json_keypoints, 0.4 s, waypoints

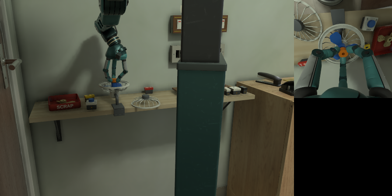R 275 -406 114, 12 2 -99, 99 -9 12, 19, tips 0 -17 151, 16 9 152, -15 9 152. Base. Camera -126 700 365, 21 -94 -28, -98 -21 -1
{"arm": {"points": [260.5, -408.6, 232.8, 255.7, -404.4, 111.4, 294.3, -407.8, 116.0], "thumb": [0.0, -17.1, 151.4], "index": [16.1, 9.3, 151.9], "middle": [-15.3, 8.9, 152.0]}, "base": [0.0, 0.0, 0.000]}

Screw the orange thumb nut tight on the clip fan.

{"arm": {"points": [267.1, -395.4, 233.5, 268.5, -389.9, 112.1, 287.3, -422.0, 116.7], "thumb": [0.0, 9.6, 135.1], "index": [-18.4, -10.4, 125.1], "middle": [18.7, -10.2, 125.1]}}
